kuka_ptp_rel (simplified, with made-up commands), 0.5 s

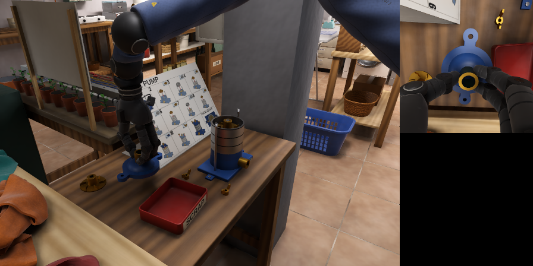R joints -24 131 0 92 -59 35 -17, 671 -728 123, -1 0 -100, -63 78 1, 19, tips 0 -22 176, 15 21 178, -15 19 177. Torso joints 464. Base. Camera 682 -1 554, -23 -86 -46, -97 26 -1

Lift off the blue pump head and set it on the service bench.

PTP_REL {A1 -5.32, A2 -1.82, A3 1.50, A4 0.10, A5 3.66, A6 -3.63, A7 2.10}
GRIP(4.6)
SET_index({index_x 0.0, index_y -1.6, index_z -0.5})
